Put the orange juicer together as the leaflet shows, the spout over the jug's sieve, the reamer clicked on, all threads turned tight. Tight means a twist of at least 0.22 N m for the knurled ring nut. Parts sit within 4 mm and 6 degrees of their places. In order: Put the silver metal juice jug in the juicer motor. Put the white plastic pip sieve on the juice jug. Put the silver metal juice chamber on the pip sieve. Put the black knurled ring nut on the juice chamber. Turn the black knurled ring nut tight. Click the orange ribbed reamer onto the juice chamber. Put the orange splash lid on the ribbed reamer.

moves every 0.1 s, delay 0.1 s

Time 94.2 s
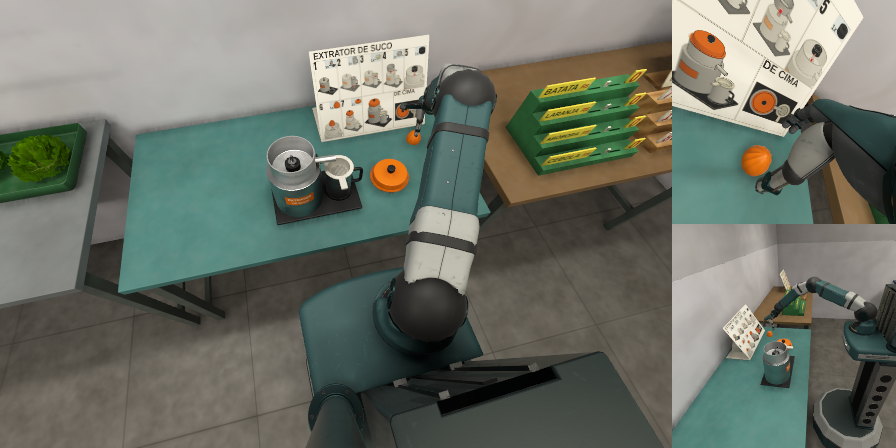C563 R577692451500600500525500597087t515496624i521598625m504598625e556587353 E486563

hold
hold
hold
R500509500t500507500i500495500m500494500
R500519500
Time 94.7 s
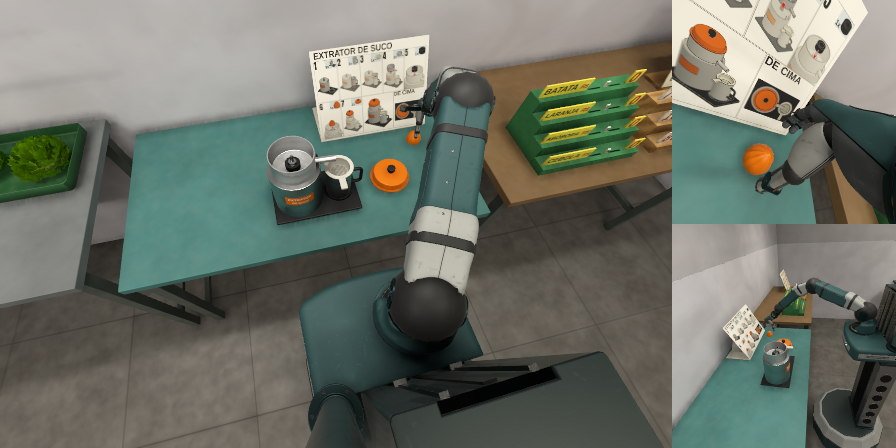C563 R577693451500600500525500597085t515497624i521597625m504597625e556588354 E486563

R500528500t500506500i500495500m500494500
R500530500t500506500i500495500m500494500
R500526499t500506500i500495500m500495500
R500520499t500506500i500495500m500495500
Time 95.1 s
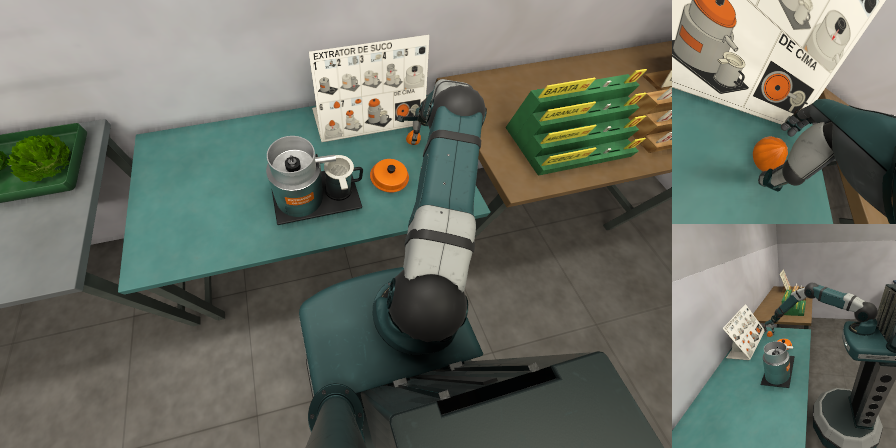C563 R577705451500600500525500597069t515506624i521590625m505589625e557597355 E486563

R500511500t500505500i500495500m500495500
Rt500505500i500495500m500495500
Rt500505500i500495500m500495500
Rt500504500i500495500m500495500
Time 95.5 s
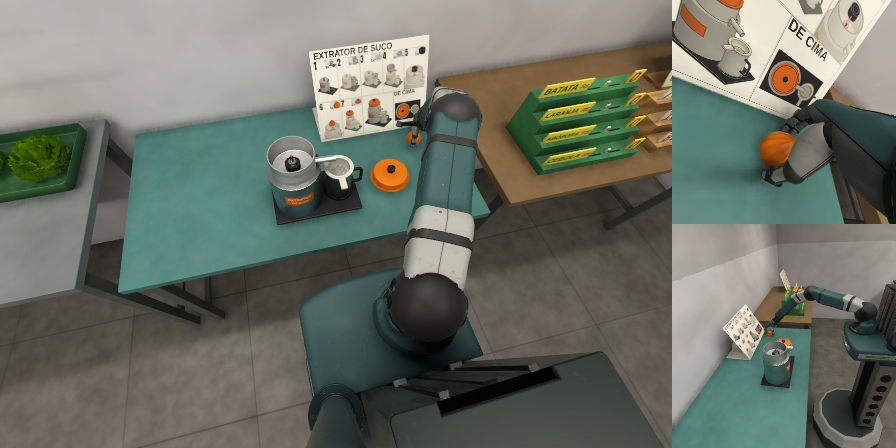C563 R577708451500600500525500597057t515512624i521584625m505583625e557599356 E486563

Rt500504500i500495500m500495500
Rt500504500i500495500m500496500
Rt500504500i500495500m499496500
Rt500503500i500498500m499500500
Rt501511499i500494499m500498500
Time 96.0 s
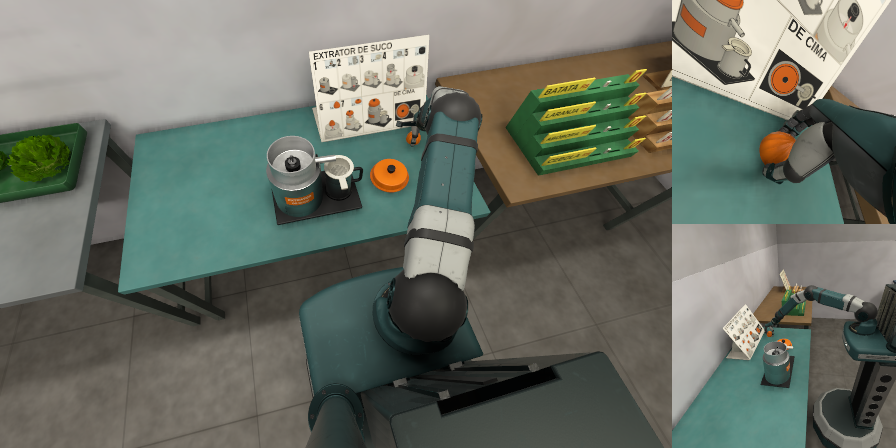C563 R577708451500600500525500597050t515514624i521579626m504578625e557599356 E486563

Rt501519497i500490498m500496499
Rt501520497i500488498m501494499
Rt501520497i500486498m500492499
Rt502519497i499485498
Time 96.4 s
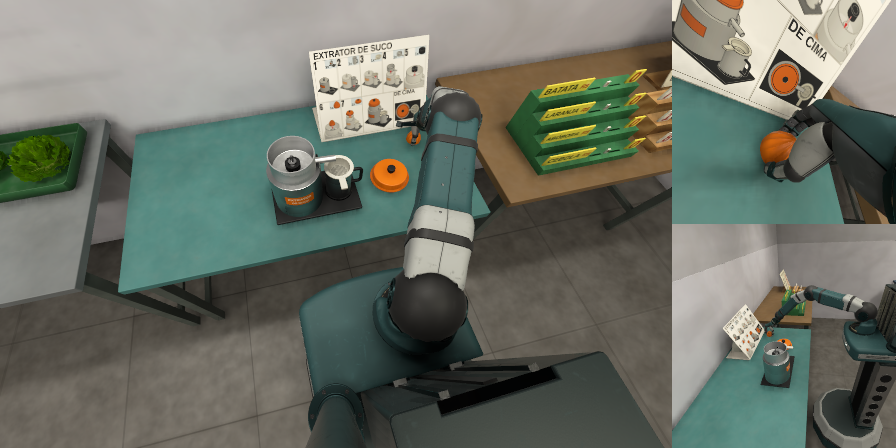C563 R577708451500600500525500597047t515517624i521579625m504578625e557599356 E486563

hold
R500495500i499486498
R500485500
R499471499501500500500
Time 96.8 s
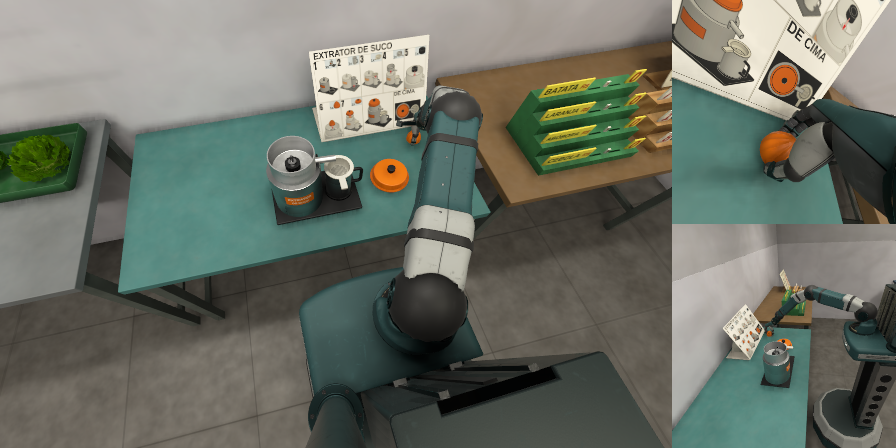C563 R577705451500600500525500597046t515516624i521578625m504578625e556597355 E486563

R497456498502499499500
R493446495504499499500
R488441491506499499500
R482441487508498498500
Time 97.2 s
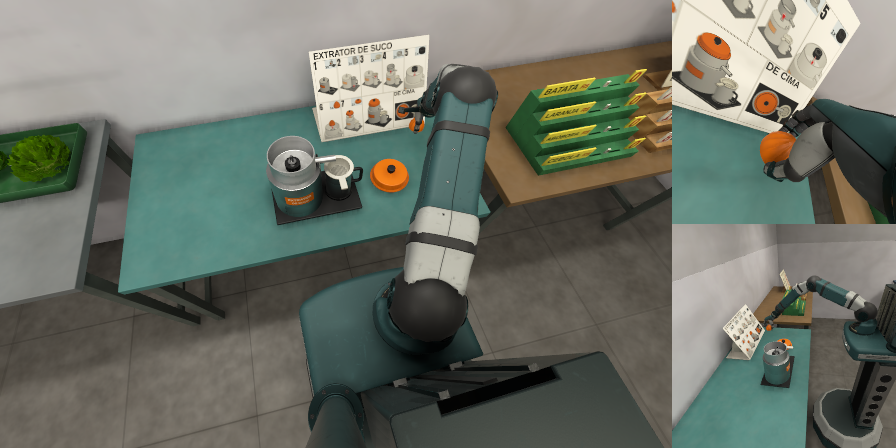C563 R574684449501600506524494597046t515516624i521578625m504578625e554578350 E486563

R475443483510496498500
R468448479511495498500
R463453475511495498500
R458459472510494498500
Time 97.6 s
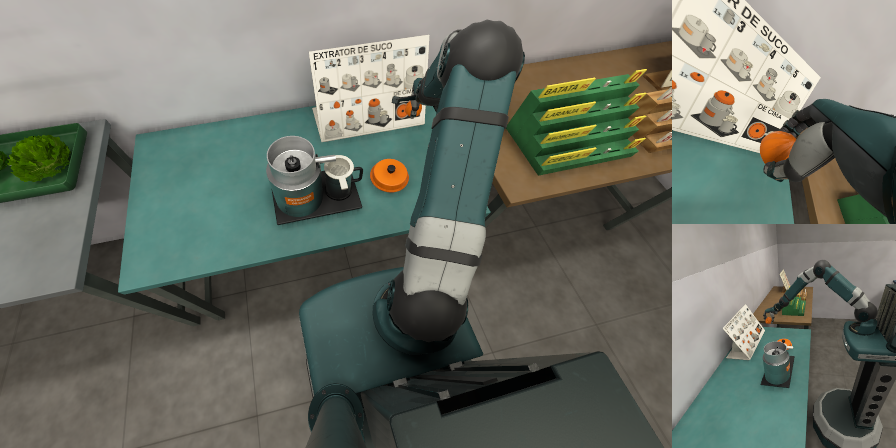C563 R562661441504597523517477596046t515516624i521578625m504578625e547556338 E486563

R454465470509493499500
R451470469507492499500
R449475468504491500500
R446480467501490500500
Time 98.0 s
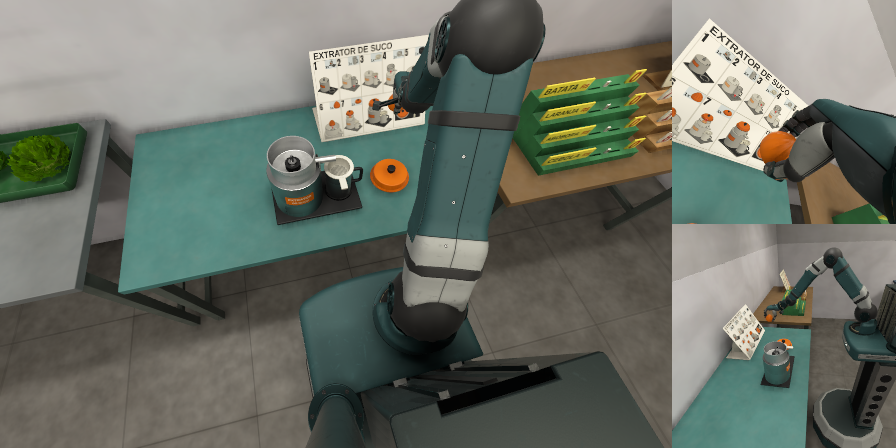C563 R543648428503594534506466594046t515516624i521578625m504577625e539543324 E486563

R445484467499490500500
R444487467496489500500
R444490467492489500500
R443492467490488500500
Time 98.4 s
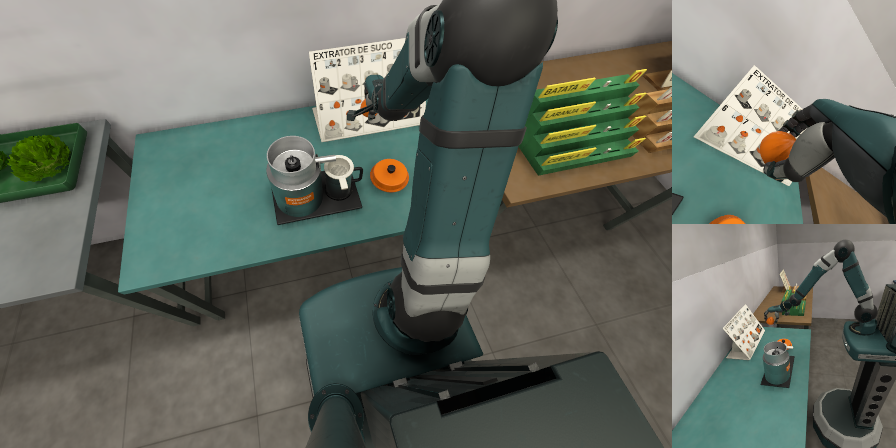C563 R521642414498596529491471595046t515516624i521578625m504577625e533536312 E486563

R442495467488488499500
R441497467487487498500
R441498467487486498500
R441500466489486497500
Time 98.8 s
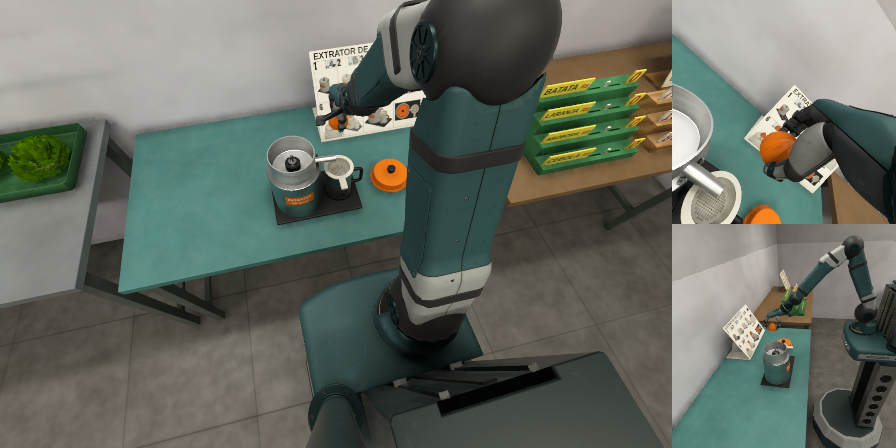C563 R498641400497599512473488595046t515516624i521578625m504577625e528533304 E486563

R441503466490486497500
R444506467492487498500
R449511470494488498500
R462515477497491499500
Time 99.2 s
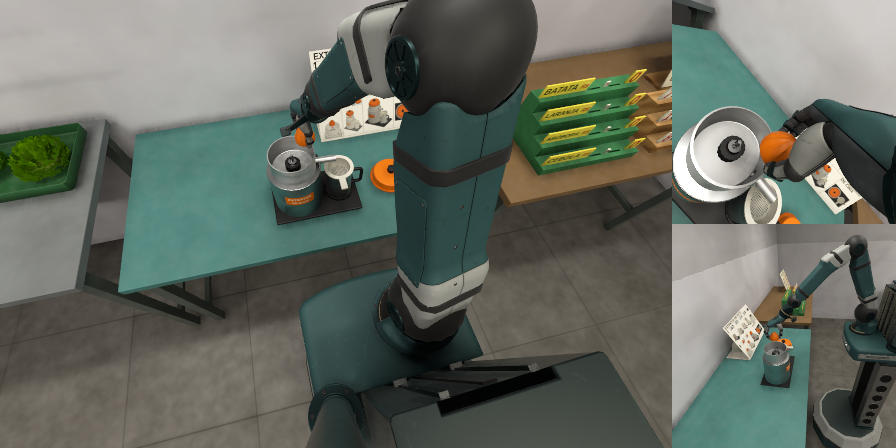C563 R477643386500600501455499589046t515516624i521578625m504577625e522533302 E486563

R477518487498495500500
R489515494
hold
hold
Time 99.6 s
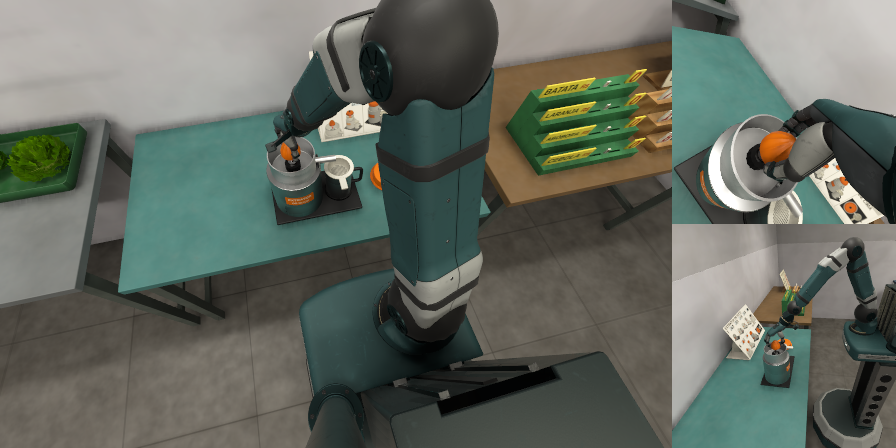C563 R471649383500600499451501587046t515516624i521578625m504577625e519535305 E486563

hold
Rt501520496m501493498
R499503501t502527494i499481497m501490497
R499507501501499500500t502528493i499480496
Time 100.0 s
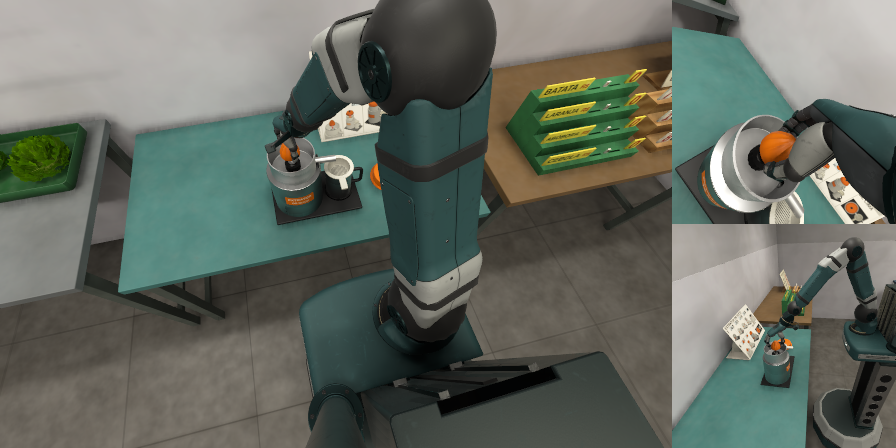C563 R470649383500600499451501587046t515517624i521578625m504577625e518535305 E486563

R499508501t502529493
hold
hold
hold
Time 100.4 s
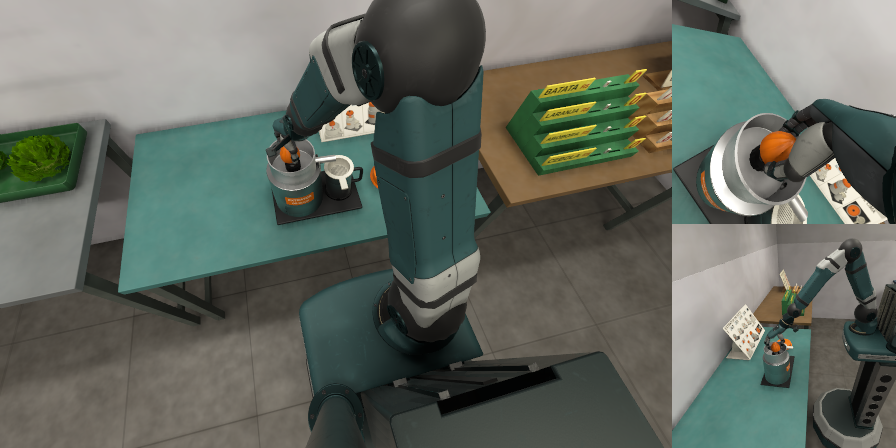C563 R470651383500600500450500587046t514517624i521578625m504577625e518535307 E486563

hold
Rt503532491i499478495m501489497
R500502500t503535489i499476494m501488496
R500504500t504536489m501487496
R500506500
R501506500i499475494
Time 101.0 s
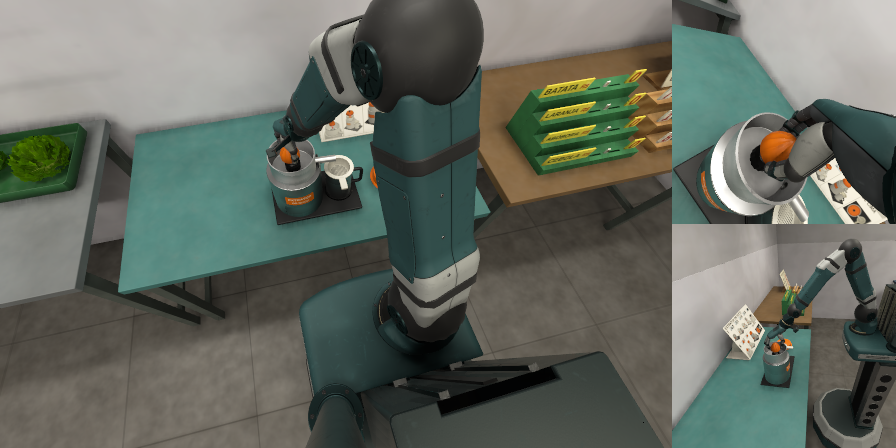C563 R470653383500600500450500587045t514517624i521578625m505577625e517536308 E486563

R501506500
R500507500
R499506500
R500505499
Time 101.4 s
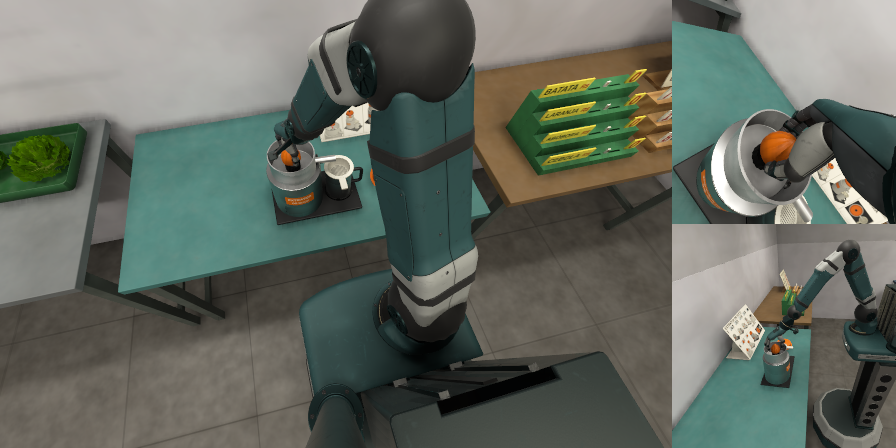C563 R470655383500600500450500587045t514517624i521578625m505577625e516537309 E486563

R500505499
R499506500
R499507500
R500506500
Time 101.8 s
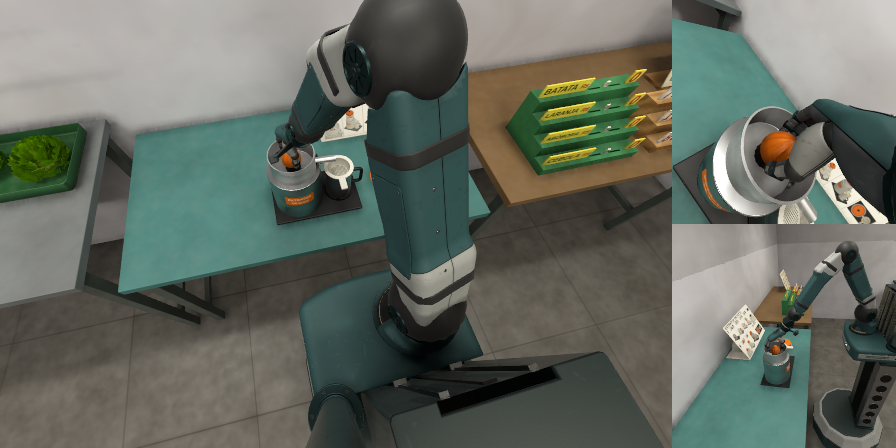C563 R470658383500600500450500587045t514517624i521578625m505577625e515538310 E486563

R500507499
R500510499
R500512499
R500513499i500476494m500488497
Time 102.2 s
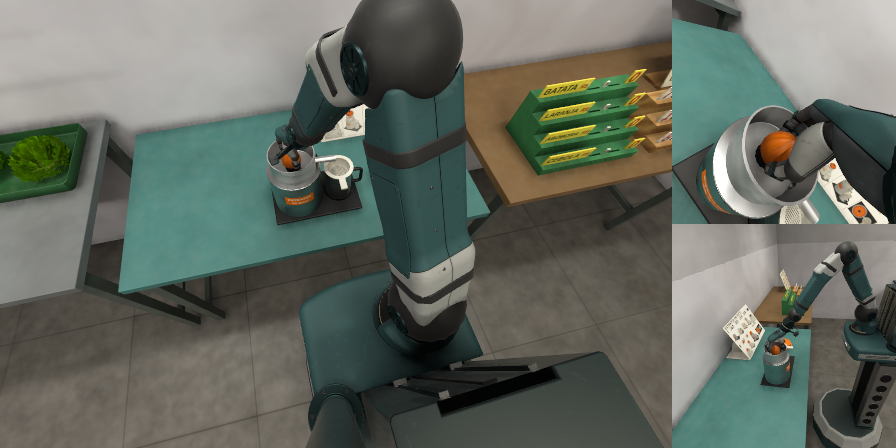C563 R470658384500600501451499587045t514517624i520577625m504577624e515538312 E486563

hold
R499501501500500500500
R499501500499500499500
R499502500
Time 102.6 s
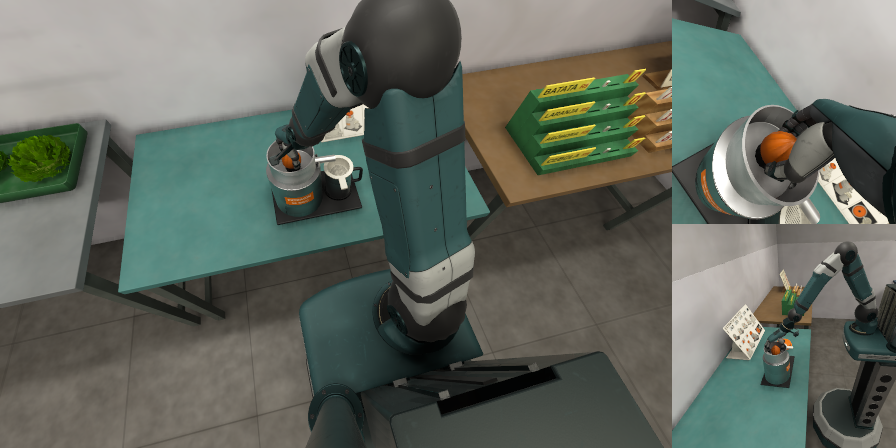C563 R470658384499600502451498587045t514516624i521576625m504576624e515538311 E486563

hold
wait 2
R500499500
R500496500
hold
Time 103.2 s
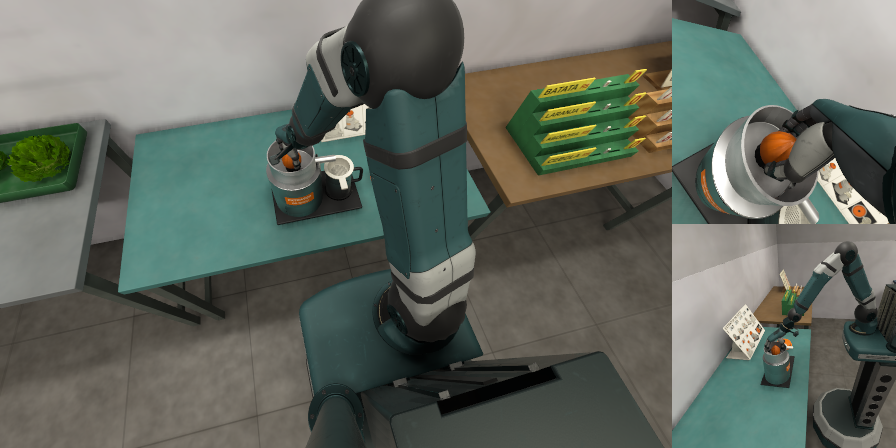C563 R471658383500600501451499587045t514516624i521577625m504576624e516538310 E486563

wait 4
R499496500t501519496i499488498m500494499
Rt500501500i500499500m500499500
R500495500t500498500i500502500m500502500
R500493500t500497500i500504500m500504500
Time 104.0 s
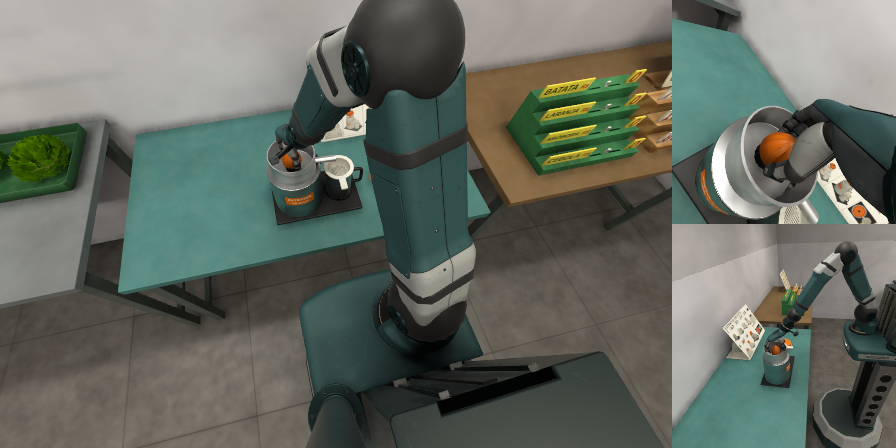C563 R470657384500600501451499587049t514513625i521578625m504577625e516538310 E486563

R500486500t501491499i500511500m500511500
R500479499t501490499
R501476499t501494500i500506500m500506500
R501478499
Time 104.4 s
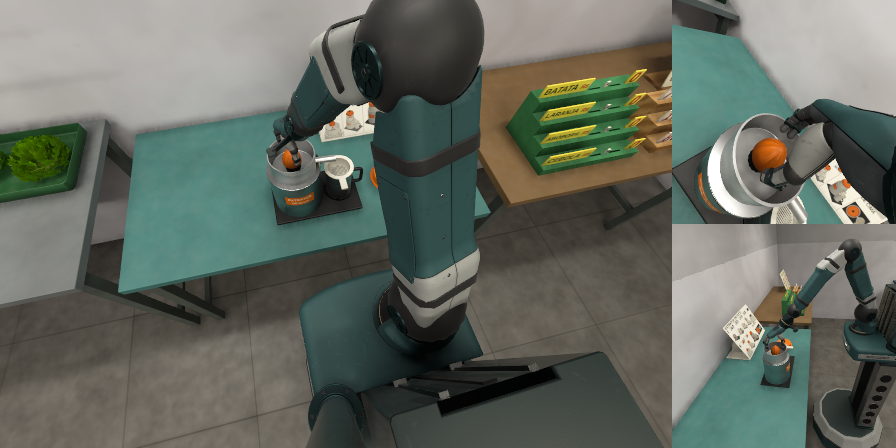C563 R470649384500600501451499587068t515504624i521588625m504587625e518535305 E486563

R500487500t500502500
Rt500502500
hold
hold
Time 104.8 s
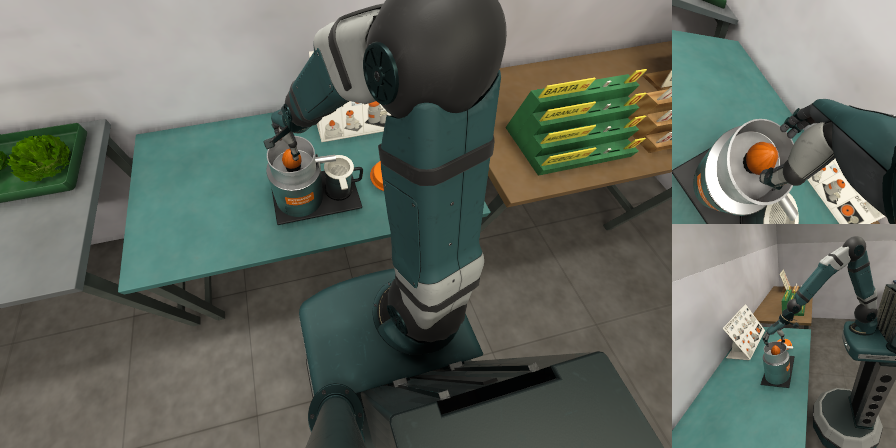C563 R470646384500600501451500587066t515506624i521588625m504587625e520534303 E486563

R507494502501502500500t500505500i500495500m500495500
R517488504502504501500t501510500i500494500m500497500
R532487508505507502500t500504500i500496500m500496500
R545490511507510504500t500512500i500493500m500496500
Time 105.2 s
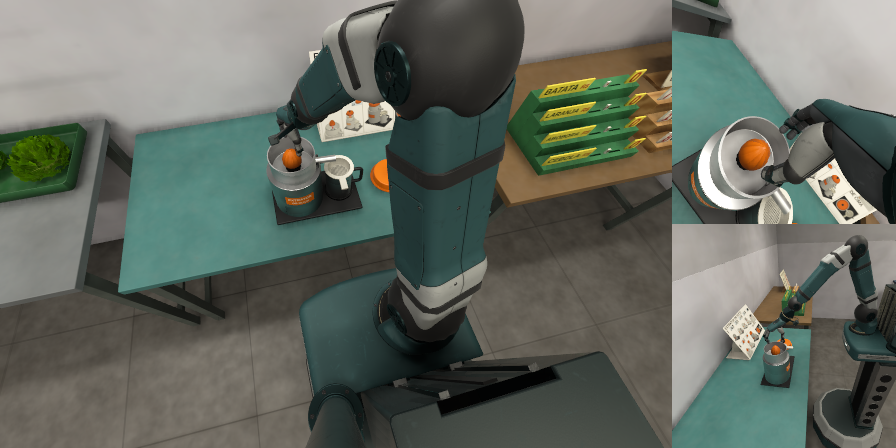C563 R477642386499600504455496589055t516513624i521583625m504584625e523532300 E486563

R556493514511513505500t500498500i499500500m500499500
R562495515513514505500i500501500
R565498516514515504500
R565500517514515503500
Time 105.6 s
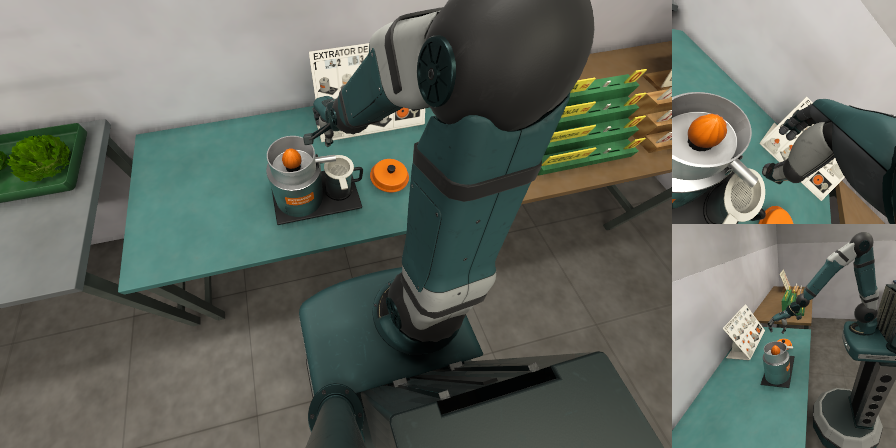C563 R501639392494597522475477594055t515512624i521582625m504582625e530530297 E486563

R565504517512515502500
R565509516510515501500
R563517516507514500500
R559526516503513499500
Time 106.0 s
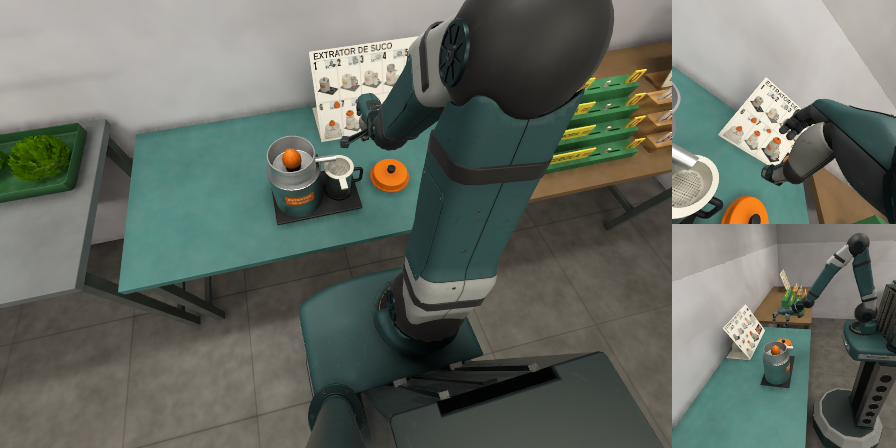C563 R526643399498593537496463593056t515511624i521582625m504583625e535532304 E486563

R553537515499512499500
R546546513496510499500
R536554510495507500500
R527558507495505500500
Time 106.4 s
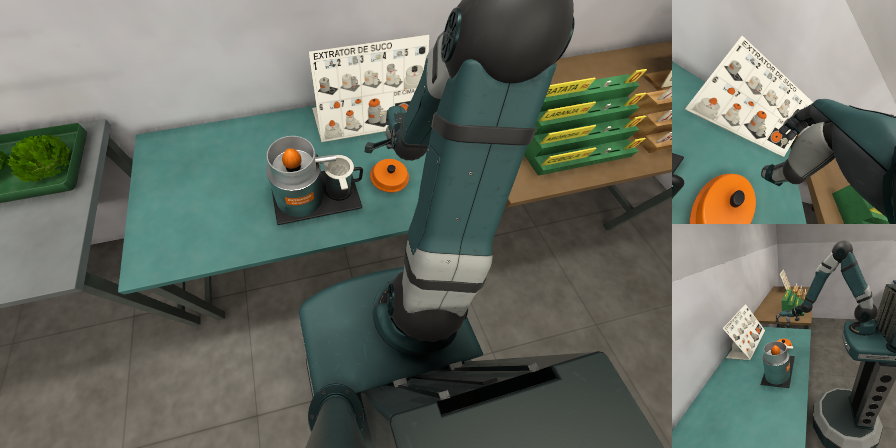C563 R544661405503594533509467594056t515511624i521582625m504583625e540542322 E486563

R518557504496503500500
R510550502498502500500
R506538501
R503525500
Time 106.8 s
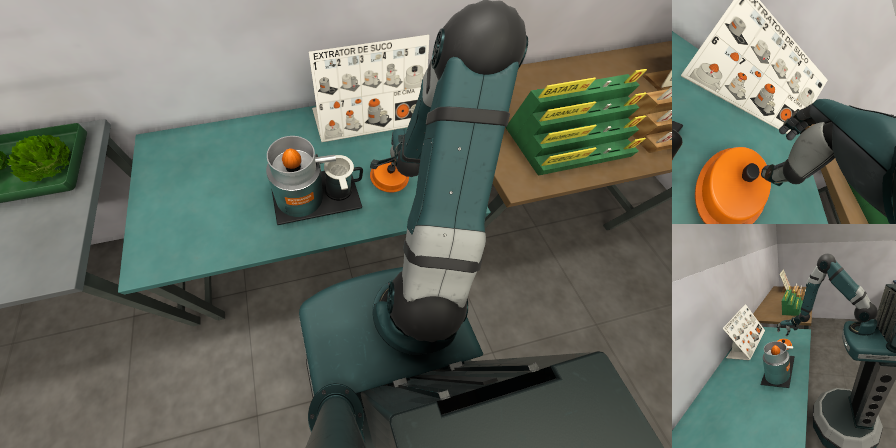C563 R549682406504596529513471595056t515511624i521582625m504583625e544556337 E486563

R501512500
R500504499
hold
hold
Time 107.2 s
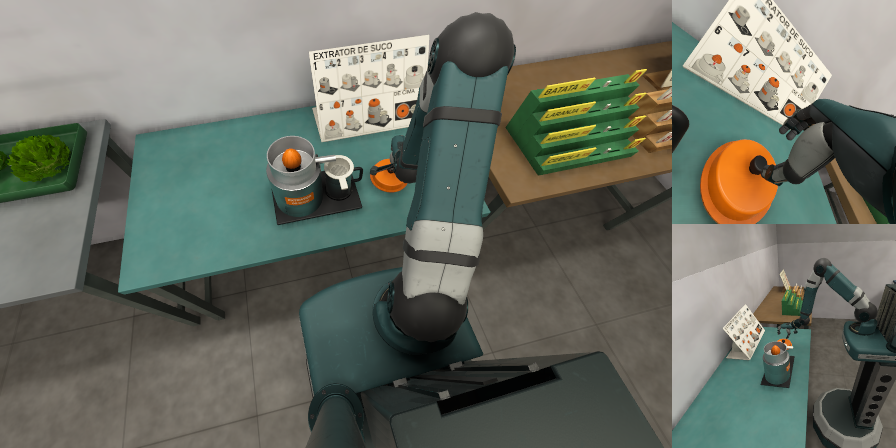C563 R550685406504596529513471595056t515511624i521582625m504583625e545558340 E486563

R500507500t500506500i500495500m500495500
R500515500
R500523500i500495500
R500526500t500504500i500495500m500496500
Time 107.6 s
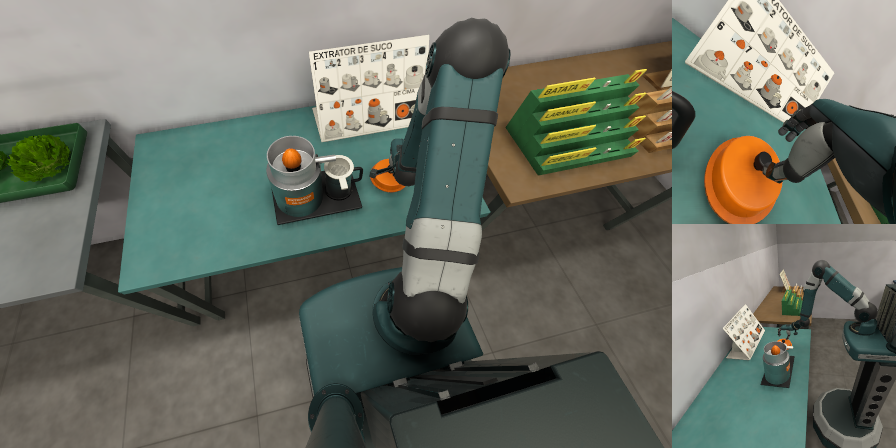C563 R550691406504596529513471595047t516516624i521578625m504578625e545563343 E486563

R500523500t500504500i500495500m500496500
R500516500i500495500m500496500
R500508499t499503500i500495500m500496500
R500504499t499503500i500495500m500496500
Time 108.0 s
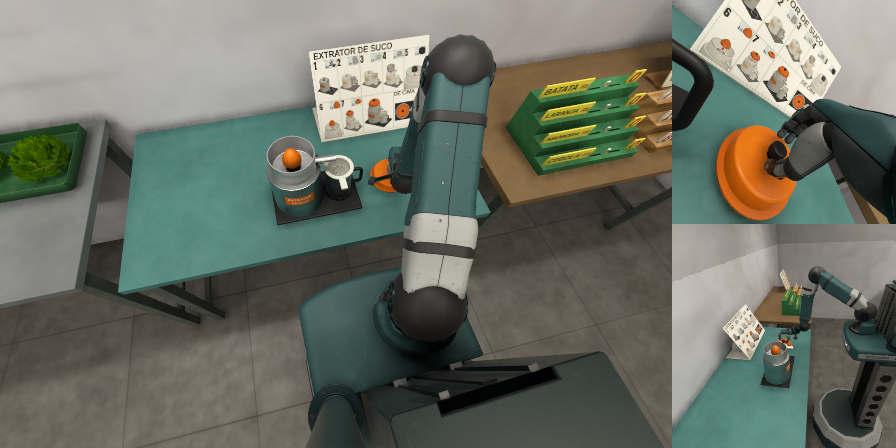C563 R550697406504596529513471595036t516521624i521572625m504574625e546569347 E486563

Rt500502501i500495500m500496501
Rt500502501i500495500m500496501
Rt500502501i500495500m500495500
Rt500503500i500495500m500494500
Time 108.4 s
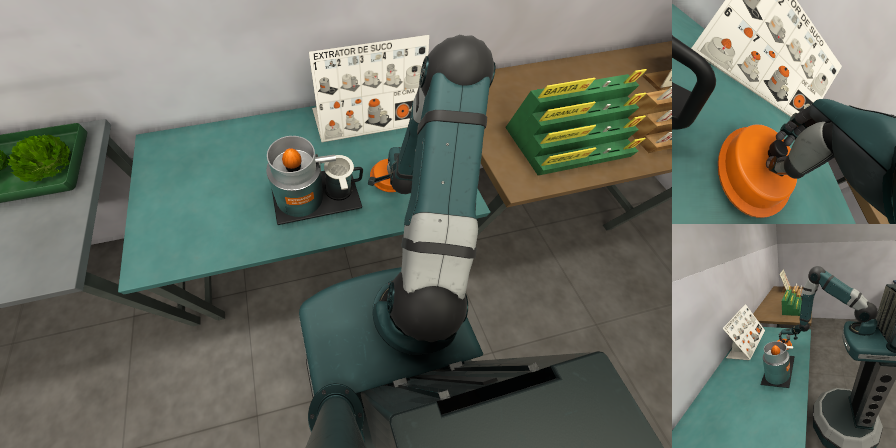C563 R549698406504596529513471595027t515525624i521566625m504568626e546569347 E486563

Rt500504500i500495500m500494500
Rt500499500i500500499m500495500
Rt500499500i500501500m500494500
Rt500504499i500495499m500498499
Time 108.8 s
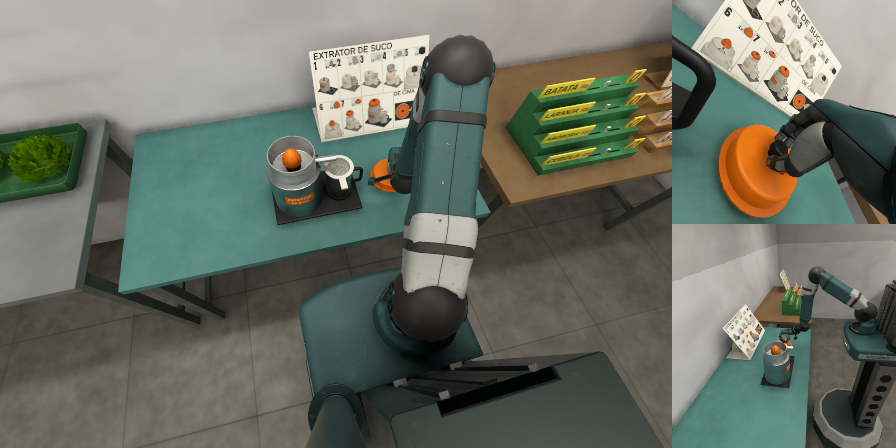C563 R549698406504596529513471595024t515526624i521565625m504563626e546569347 E486563

Rt501512497i499489498m500497498
Rt501520495i499486496m500495497
Ri499486495m501494497
R501500500t501519495
R501491501m501493497
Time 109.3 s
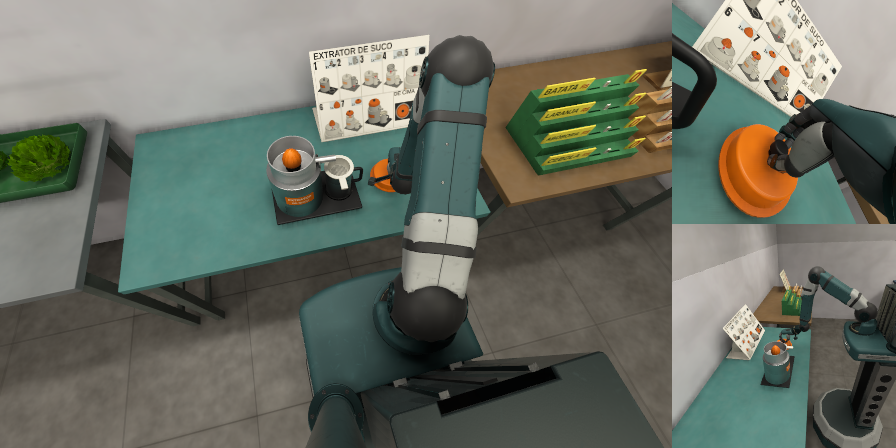C563 R550698406504596529513471595020t515528624i522563625m504563625e546569347 E486563

R500478501t501516496i499488497m500494498
R498460499t501513497i499491498m500496499
R496447498500499500500
R493439498500498500500t502516495i499490496m500496498
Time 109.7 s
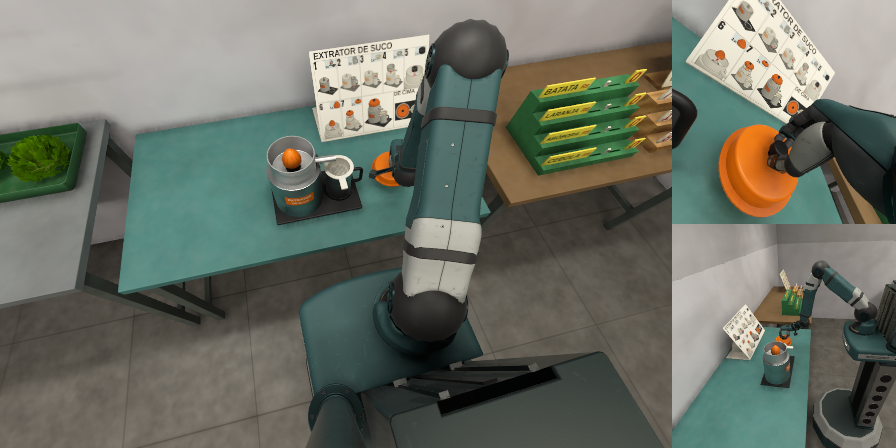C563 R549683405504596529512471595021t515527624i521563626m504562625e544556338 E486563

R489436497500498500500t502518495i499489496m500495498
R482436495500496500500t502520494i499487496m500494498
R475437493500495500500
R468441491499493500500i499487496
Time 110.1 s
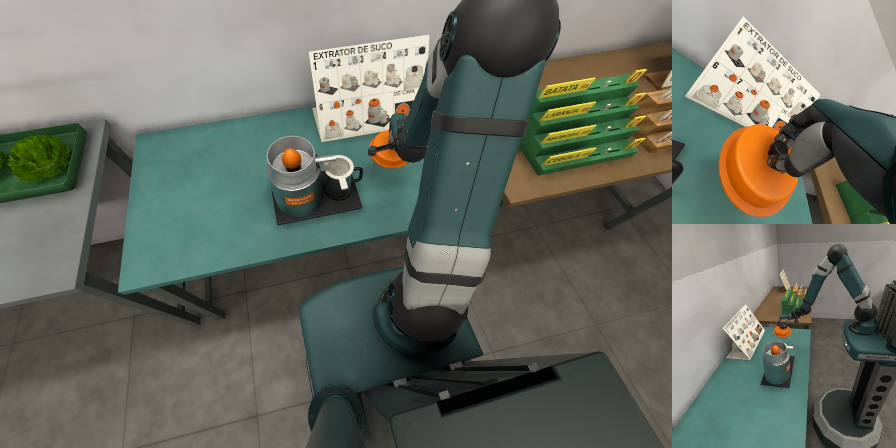C563 R542656403502595530507470595020t515527624i521562626m503562625e539538316 E486563

R461446490499491500500
R453453487499490500500
R446461485500488501500
R441470484500487501500
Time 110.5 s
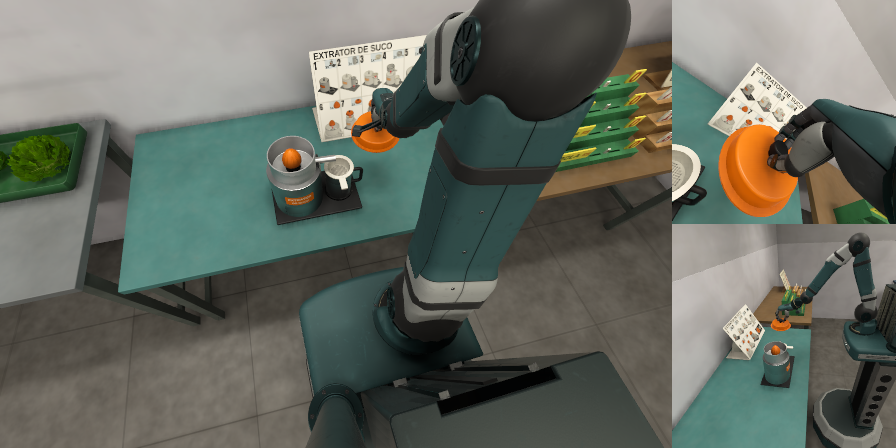C563 R524636398498596529493471595020t515527624i521562626m503562625e535530296 E486563

R437477484499485501500
R434484483499484500500
R432490482500484501500
R431496482500484501500
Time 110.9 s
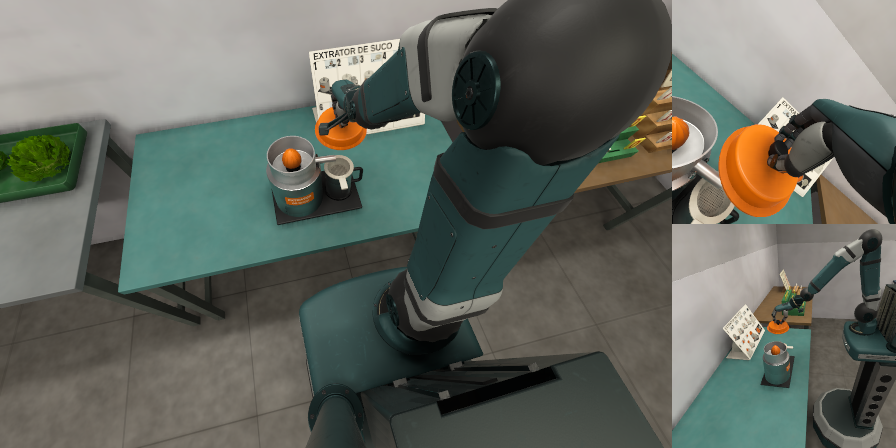C563 R498629391492596528473471592020t515527624i521562626m503562625e532528288 E486563

R432501482499485501500
R439510483499486501500
R451517485500489501500
R469520491500493501500
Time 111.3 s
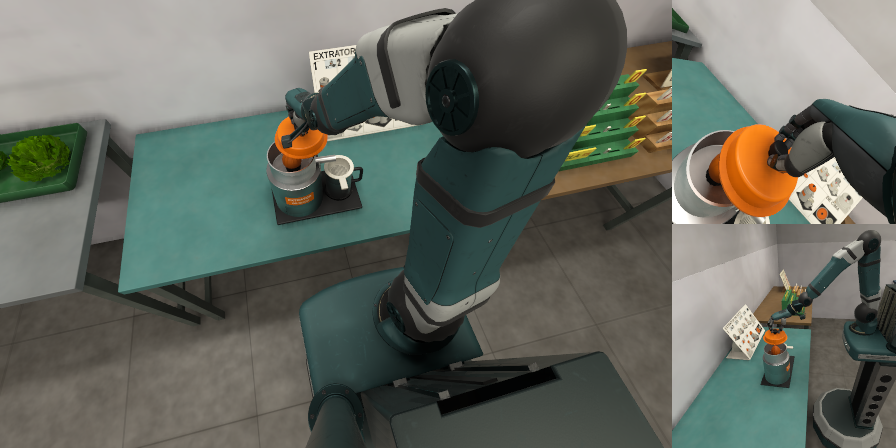C563 R474632385487596525456472585020t515527624i521562626m503562625e527529292 E486563

R485520496
R494513498
hold
hold
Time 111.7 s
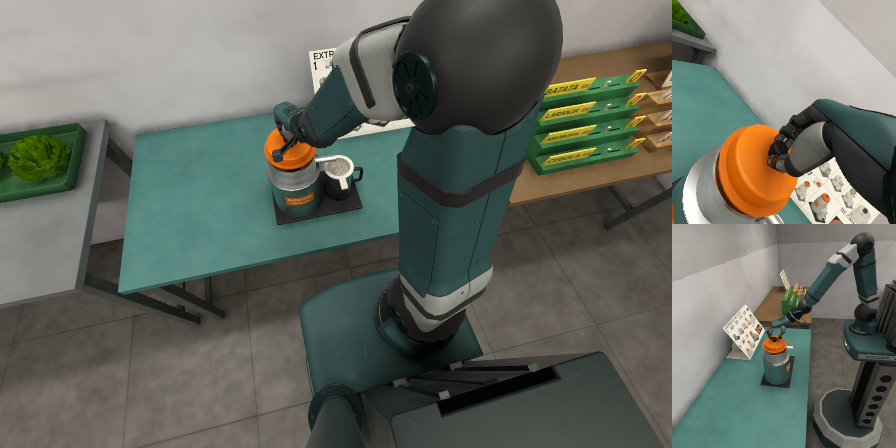C563 R471637384486596525454472584020t515527624i521562626m503562625e524531296 E486563

hold
R500500500499500500500
R500501500
R500501501498500500500
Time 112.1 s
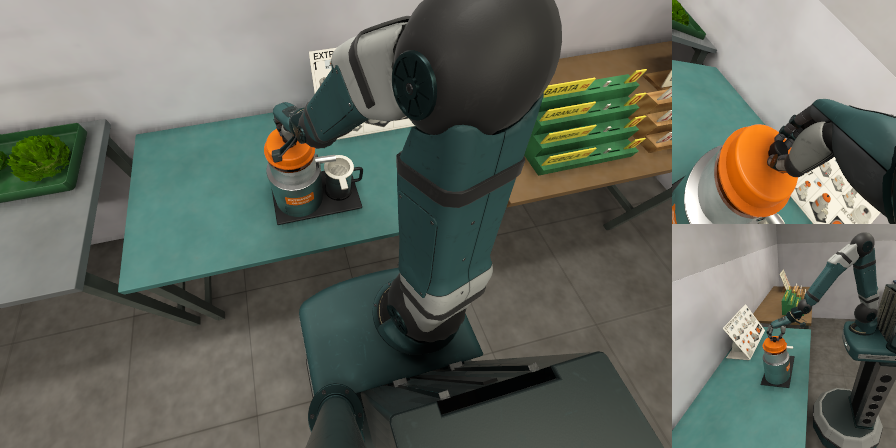C563 R471638383486596524454472584020t515527624i521562626m503562625e524531296 E486563

R499501501498500499500
R500501501498500499500
R500502500498501500500
R500504500498501500500
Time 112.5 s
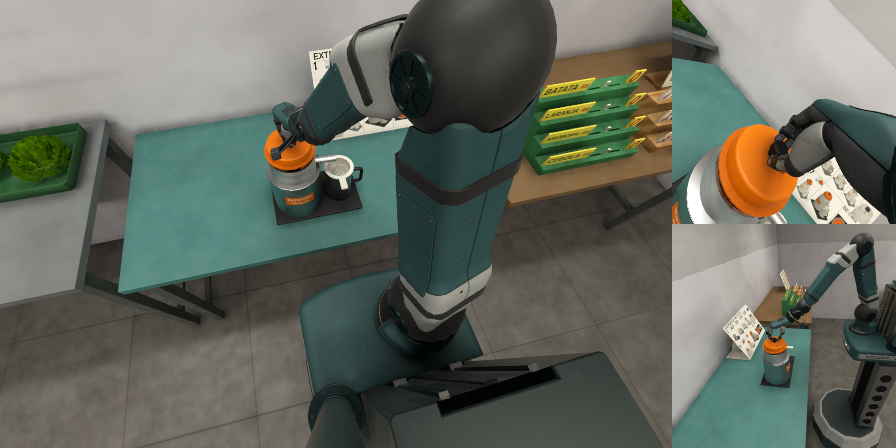C563 R470638384487597521454475585020t515527624i521562626m503562625e523531297 E486563

R500506500
R500508500
R500508500
R500505500
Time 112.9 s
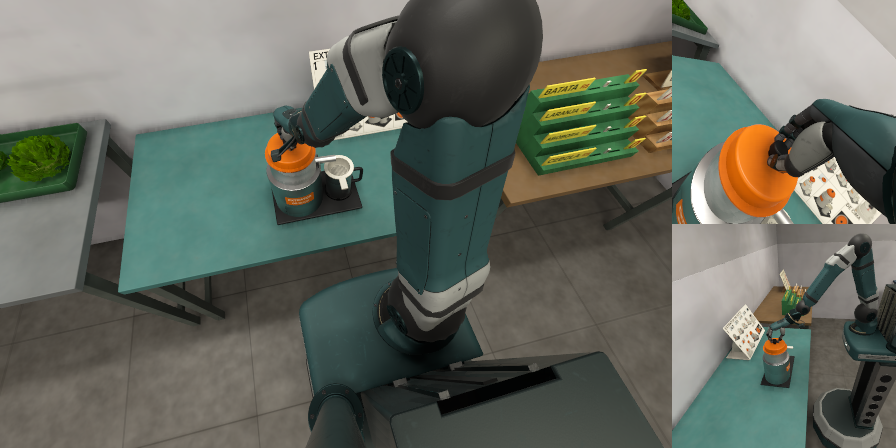C563 R470642384487597520455476586020t515527624i521562626m503562625e522532299 E486563

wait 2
Rt502515496i499490497m501496499
Rt501505499i500497499m500499500
R500499500t500499500i500501500m500501500
R500497500t500497500i500503500m500503500
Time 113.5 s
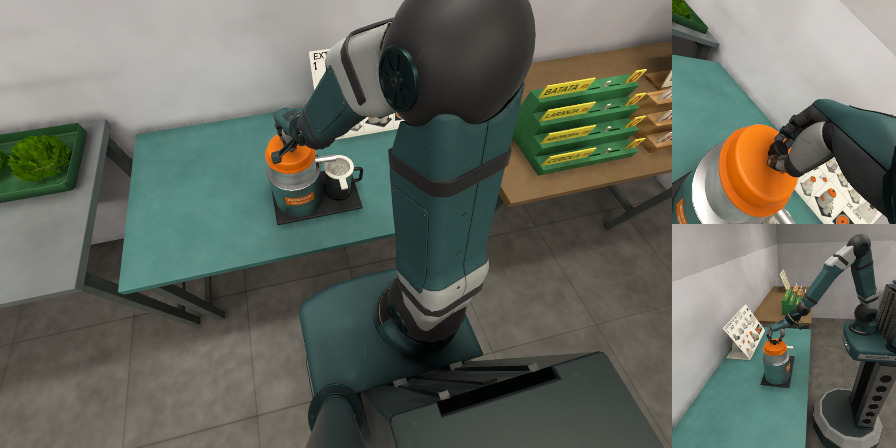C563 R470642384487597520455476586022t515526624i521563626m503563626e522532299 E486563

R500488500t500495500i500505500m500505500
R501477499499500500500t500484499i500519499m500518499
R503465495497500498500t500475500i500527499m500523500
R507461489495500497500t500481500m500521500
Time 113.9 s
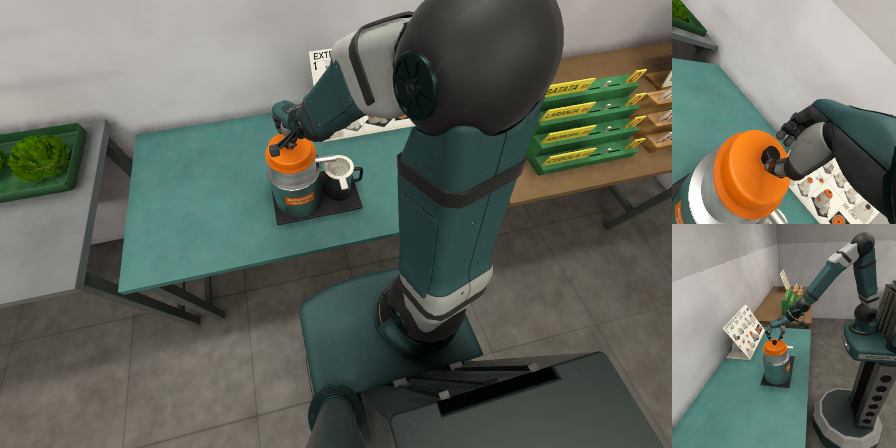C563 R471633383488598518454478586052t515512624i521580626m503578626e526530293 E486563

R514468478494499496500i500512500m501514500
R520479468492499495500i500503500
R522490463491499494500
R522497463491499494500
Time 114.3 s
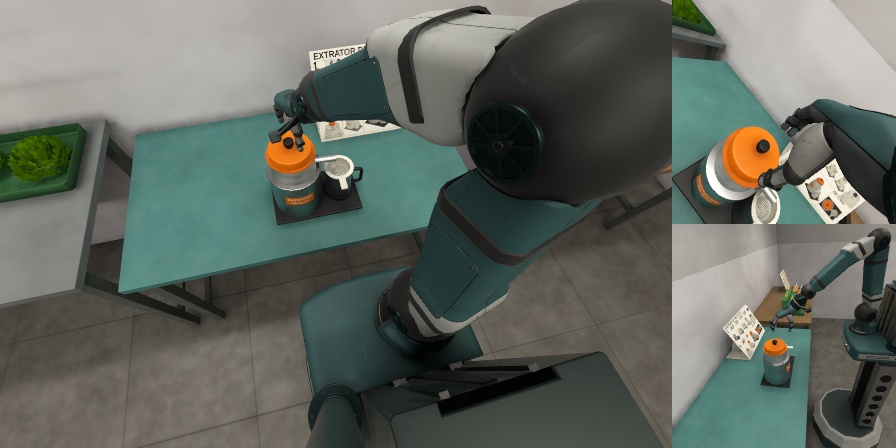C563 R478623370495600508453490587076t515501624i521592625m504592626e534527277 E486563

R518500470492500495500
R513501478494500496500
R507501489
hold
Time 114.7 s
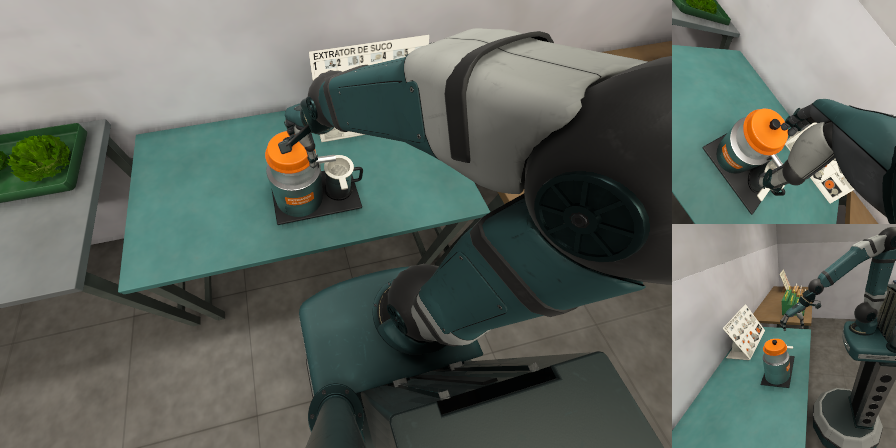C563 R484623360500600500452500588076t515501624i521592625m504592626e538527270 E486563

hold
R500500500
hold
hold
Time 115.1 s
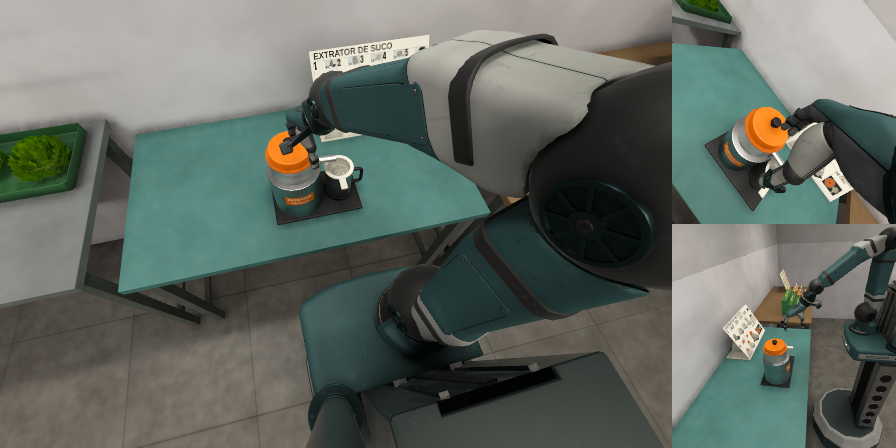C563 R484623360500600500452500588076t515501624i521592625m504592626e538527270 E486563

hold
hold
hold
hold
